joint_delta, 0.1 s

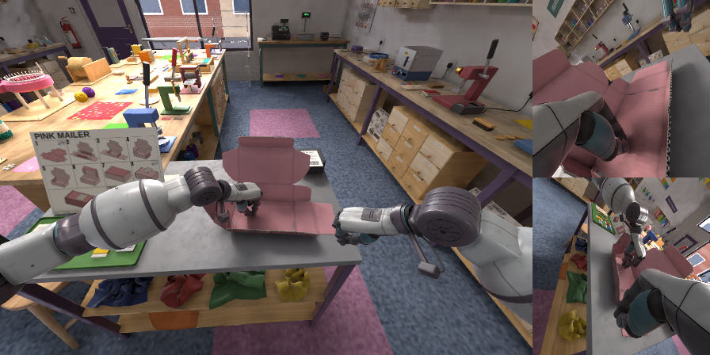R joints 27 63 -14 138 64 -63 -13, 498 -229 96, 17 -4 -98, 51 86 5, 0, tips 20 56 151, 30 65 155, 7 61 153. L joints 72 47 -67 115 51 -50 11, 656 55 26, 13 -6 -99, -60 79 -12, 0, tips 21 -49 153, 25 -66 155, 8 -54 93. Torso joints 483. Base. Head 0 42. Camera 197 0 604, 74 0 -67, 0 -100 0

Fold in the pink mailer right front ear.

R500500500500500500500501t505526488i499478490m500492496 L499500500500499501500501t502480492i504522491m500500496 B500500500
